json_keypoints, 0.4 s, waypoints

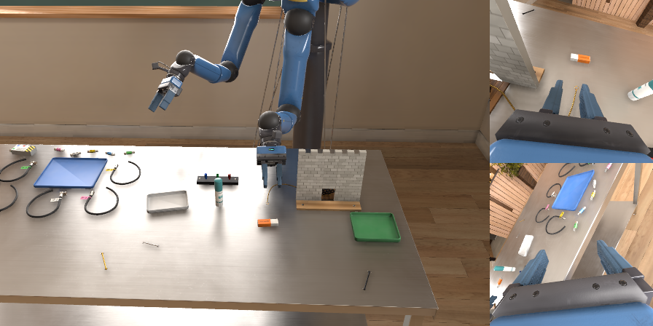R 650 173 131, 68 46 -57, 23 -87 -43, 94. L 422 705 53, 32 77 -55, 93 -38 0, 34. Base. Camera 989 1835 940, -32 -78 -54, -92 39 -1
{"right": {"points": [568.9, 117.2, 200.1, 636.9, 222.3, 155.5, 663.3, 122.7, 106.7]}, "left": {"points": [384.5, 612.0, 118.3, 447.4, 694.6, 52.5, 397.3, 715.1, 52.6]}, "base": [0.0, 0.0, 0.000]}

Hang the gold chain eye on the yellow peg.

{"right": {"points": [568.8, 117.1, 200.1, 636.7, 222.3, 155.7, 663.1, 122.8, 106.7]}, "left": {"points": [404.7, 622.7, 106.3, 469.5, 704.2, 40.9, 419.9, 725.8, 41.0]}, "base": [-0.1, 0.0, 0.000]}
